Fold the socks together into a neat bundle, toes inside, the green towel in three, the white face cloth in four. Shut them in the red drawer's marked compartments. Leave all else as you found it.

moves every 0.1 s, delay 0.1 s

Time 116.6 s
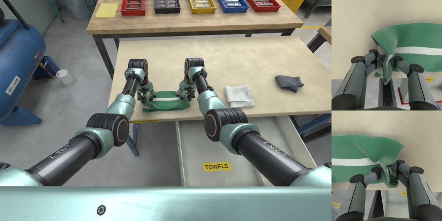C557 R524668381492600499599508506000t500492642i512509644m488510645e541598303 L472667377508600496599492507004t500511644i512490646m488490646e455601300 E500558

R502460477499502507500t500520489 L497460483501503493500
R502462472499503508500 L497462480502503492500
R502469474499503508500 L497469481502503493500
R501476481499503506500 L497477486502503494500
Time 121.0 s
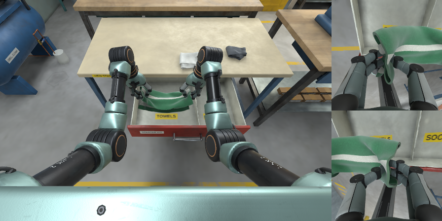C557 R524646368477597498597523501000t500492642i512509644m488509645e542609292 L470646368523597498597477500003t500511644i512491646m488490645e452610292 E500558

hold
R500515498500500501500 L500515498500500499500
R500533498501500501500 L500533498501500498500
R501549497502500501500 L500549497502500498500
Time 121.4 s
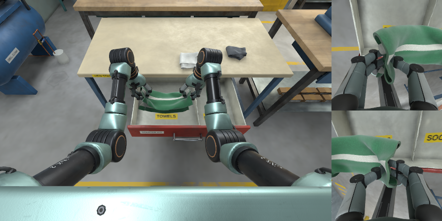C557 R524650368476597498597524501000t500492642i512509644m488509645e543610292 L470650368523597498597477500003t500511644i512491646m488490645e452610292 E500558

R501553498503501500500 L500554497504499499500
R501558497504501499500 L500558497505499500500
R500558497506501498500 L501558497506499501500
R500558497507501498500 L501559496508499501500
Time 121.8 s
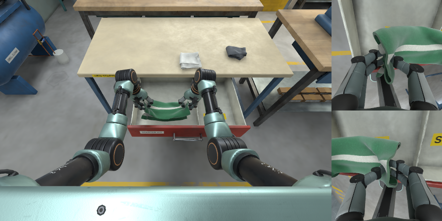C557 R524673368477597502597523501000t500492642i512509644m488509645e544614287 L470673368524597503597476500004t500511644i512491646m488490645e450614287 E500558

R500556498508501498500 L501557497509499501500
R500550499508501498500 L501551499509499501500
R499542502509501497500 L501542503510498501500
R498531508508501498500 L502531507510498501500
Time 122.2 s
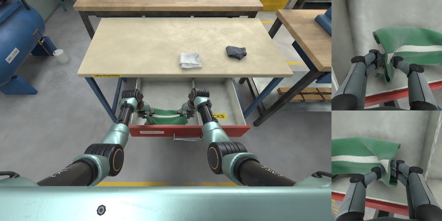C557 R524695368479597512598520502000t500492642i512509645m488509645e545616285 L471695368523596514597477498004t500511644i512491646m488490645e450616283 E500558

R497526510508501498500 L503527509509499502500i500520490m500518491
R498520512507501499500t500513493i500489495m500489494 L504520512506499502500t500483490i500513493m500511494
R497517510506500499500t500498500i500503500m500502499 L503517511t500499498i500499498m500498499
R499509507505500500500t500486503i500512502m500512501 L501508507t500510501i500489500m500489501
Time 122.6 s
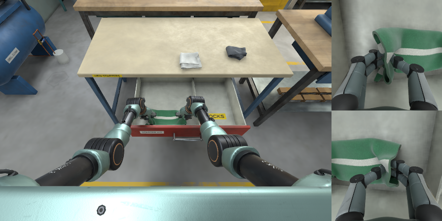C557 R523706373482596521598518502001t500492642i512509645m488510645e545612290 L472706372520595524598480498004t500511644i512490646m488490645e450614287 E500558

R500502501t500485503i500513502m500512501 L499501501501500500500t500512502i500488501m500488502
R502498498t500485503i500511501m500511501 L498497498t500512502i500488502m500489502
R502496498t500494501i500505501m500505501 L498497497501500501500t500505501i500495501m500495501
Rt500499500i500501500m500501500 Lt500501500i500499500m500499500
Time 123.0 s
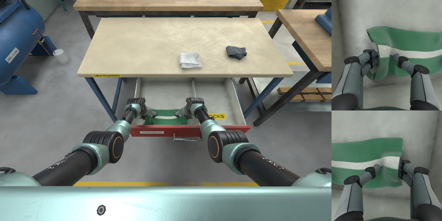C557 R524708374482595525598518503029t500476646i512522647m488522646e545611292 L472708374520595525598480498029t500524646i512477647m488478647e450611291 E500558

R501498499499500500500t500502500 L499498499
R501497499
R501494499499500499500 L499495499m500501500
R501486499497500499500 L499486499498500500500
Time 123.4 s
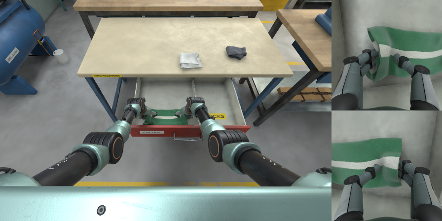C557 R524707374482595524598518503029t500477646i512522647m488522646e545610292 L471707374519595525598481498029t500524646i512477647m488477647e450611291 E500558

R501475500495500499500 L499474500496500501500
R501462501494500500500 L500461501493501501500
R500453501493499500500 L500453501491501501500
R500445503492499500500 L500445504491501500500
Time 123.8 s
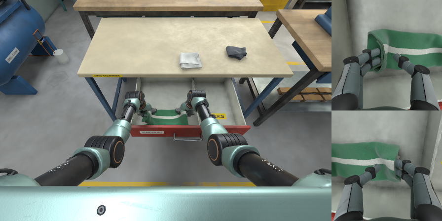C557 R525696374483597517599517502029t500477646i512522647m488522646e545612290 L471696374518597518598482499029t500524646i512477647m488478647e451613288 E500558

R499444503493497499500 L500444503492501500500
R501449504496484497500 L496449501494501501500
R502456505499469494500t500496500i500504500m500504500 L491456499496501502500t500504500i500496500m500496500
R503468504501459493500t500487500i500512500m500512500 L488468497497502502500t500507500i500493500m500492500
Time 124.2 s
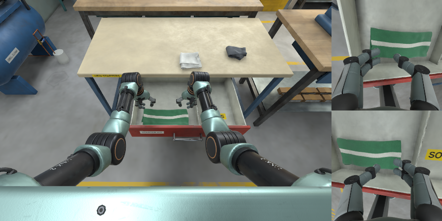C557 R525675376484598507598515515029t500477646i512522647m488522646e543610291 L470675375518598509598482499029t500524646i512477647m488478647e452611290 E500558

R503477504502455494500t500487500i500513500m500513500 L486478496498502502500m500493500
R503486503503454494500 L486486495498502502500
R503488503503453495500 L487488494
R503489502503452495500t500498500 L487489494499502501500
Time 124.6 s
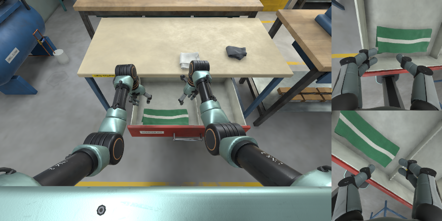C557 R526667378490599503571505571054t500464646i512535647m488535646e542606296 L464667373515599506599485497042t500530646i512471647m488471647e450612290 E500558

R504490502503452495500 L487490494499502502500
R503491503502453496500 L487491495
R503491503501453496500 L487491494499501502500
R504490503501452496500 L486491494499502501500
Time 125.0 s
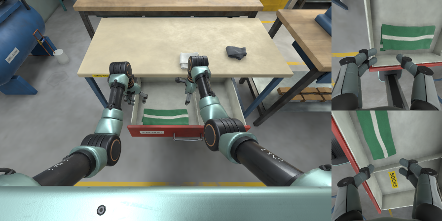C557 R527663379495600501511499599056t500463646i512536647m488536646e541603299 L459663372513599505599487496043t500531646i512471647m488471647e448613289 E500558

R504490502501452496500 L486491495499502501500
R504490502500452496500 L486491495499501501500
R503491502499452496500 L487491495499501502500
R503491503499453497500 L487491494499502502500
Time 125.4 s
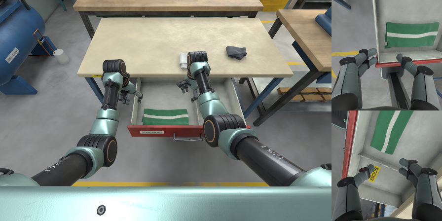C557 R529660381501600500446500584056t500463646i512536647m488536646e541601301 L453660370512599503599488494043t500531646i512471647m488471647e445613289 E500558

R504491503498453497500 L487491494
R504492502498458497500 L489492495499501501500
R503492502498463498500 L490492496499501501500
R502494500498470498500 L492493496
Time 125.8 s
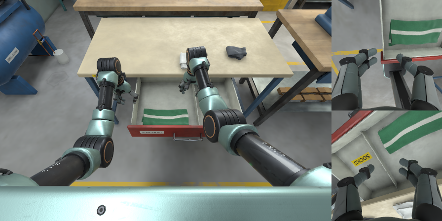C557 R531657382505600499407505536056t500463646i512536647m488536646e540598303 L448657368510600501599490492043t500531646i512471647m488471647e442614288 E500558

R502495500499478498500 L494495497500501501500
R501497499499488499500
hold
L500499499
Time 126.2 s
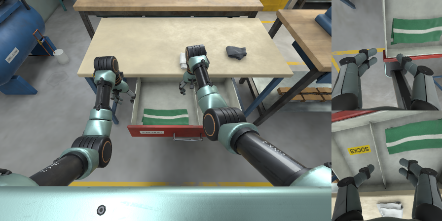C557 R531655383507600499401507510056t500463646i512536647m488536646e540597304 L446655367509600501599491491043t500531646i512471647m488471647e440614288 E500558

hold
hold
B503497500
B508493501
B514487502
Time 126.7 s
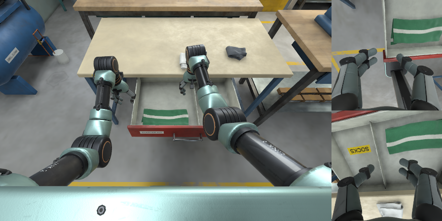C557 R532655383507600499401507510056t500463646i512536647m488536646e540596305 L446655367509600501599491491043t500531646i512471647m488471647e441614288 E500558

B520481502
L502499501500500500500 B526475503
L503499500 B531470504
B535467504
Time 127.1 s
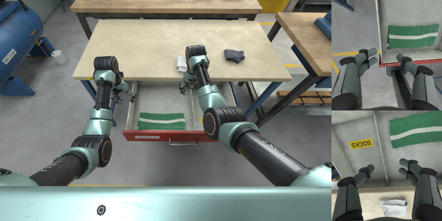C557 R531655383507600499401507510056t500463646i512536647m488536646e539596304 L446655367509600501599491491043t500531646i512471647m488471647e439614288 E500558

L501499498 B540462505
B544459505
B548455506
B551453506
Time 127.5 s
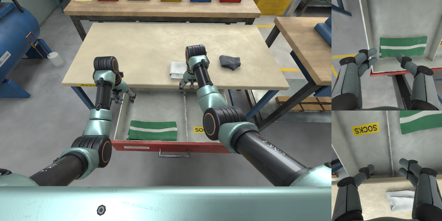C557 R531655383507600499401507510056t500463646i512536647m488536646e538596303 L446655367509600501599491491043t500531646i512471647m488471647e439614286 E500558

B553450507
B554449506
R500498498 B556448507
B556448507
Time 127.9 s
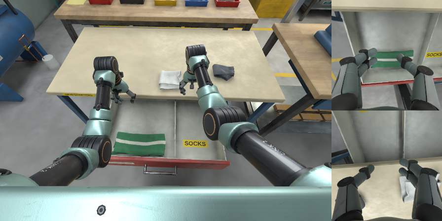C557 R531655383507600499401507510056t500463646i512536647m488536646e537596302 L446655367509600501599491491043t500531646i512471647m488471647e438614285 E500558

B555448507
B553450506
B551452506
B549454506
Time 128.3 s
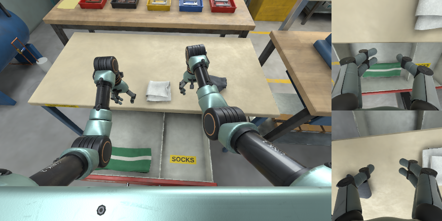C557 R531655382507600498401507510056t500463646i512536647m488536646e537596301 L446655367509600501599491491043t500531646i512471647m488471647e437614285 E500558

B546457505
B543459505
B539463505
B534468504
